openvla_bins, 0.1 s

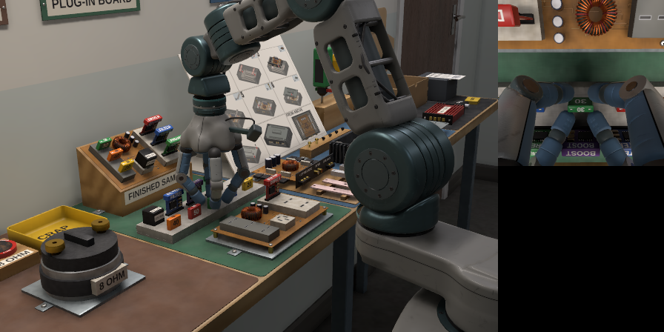R -67 55 1137, 2 95 31, -98 8 -17, 29, tips 0 -24 158, 24 0 157, 0 24 157, -24 0 158. Base. Camera 450, -2 -95 -32

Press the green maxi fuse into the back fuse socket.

128 128 128 128 128 128 46 128 128 128 128 128 128 128 128 128 128 128 128 128 128 128
